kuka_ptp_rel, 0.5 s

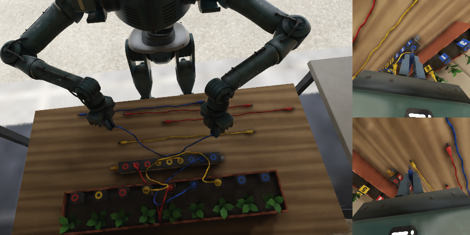R joints 63 57 -76 121 61 -81 -5, 427 -214 958, 25 4 -97, -90 38 -21, 11. L joints 85 45 -93 105 69 -79 6, 509 192 997, 29 4 -96, 80 54 26, 11. Torso joints 472. Base. Camera 752 58 1729, -40 -1 -92, 8 100 -4

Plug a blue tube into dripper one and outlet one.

R: PTP_REL {A1 -3.58, A2 -8.25, A3 1.45, A4 0.90, A5 -10.10, A6 9.28, A7 19.23}
R: GRIP(0.0)
L: PTP_REL {A1 -3.45, A2 8.61, A3 5.40, A4 -2.38, A5 -3.82, A6 14.68, A7 4.51}
L: GRIP(0.0)
SET_torso({t1 -0.9})
